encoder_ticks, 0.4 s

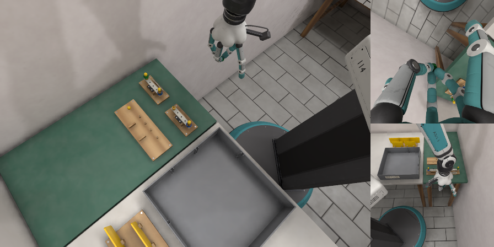R joints 33 34 122 0 24 -52, 419 -232 919, 0 0 -100, 94 33 0, 5, tips 0 -9 145, 90 -30 145, 7 9 145, -7 8 145, -90 -29 145. Torso joints 789. Camera 560 228 1458, -3 -37 -93, -100 -1 4
2421,2438,3440,2046,2316,1457,5,0,-9,145,90,-30,145,7,9,145,-7,8,145,-90,-29,145,789

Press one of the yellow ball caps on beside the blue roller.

2312,2464,3389,2047,2337,1641,0,0,-2,140,90,-30,145,3,4,141,-3,4,141,-90,-29,145,789
